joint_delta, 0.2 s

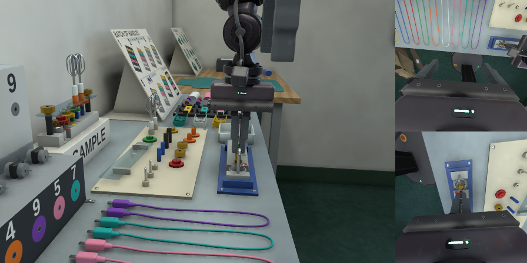R joints 89 30 -116 109 -65 -10 77, 389 -104 864, 0 0 -100, 100 -1 0, 2. L joints 154 18 -147 132 -33 29 -172, 366 131 1063, 0 0 -100, 0 -100 0, 110. Torso joints 786. Base. Camera 416 529 1082, 8 -95 -29, -100 -9 2

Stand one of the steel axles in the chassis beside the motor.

R499500499499501499499511 B500500500
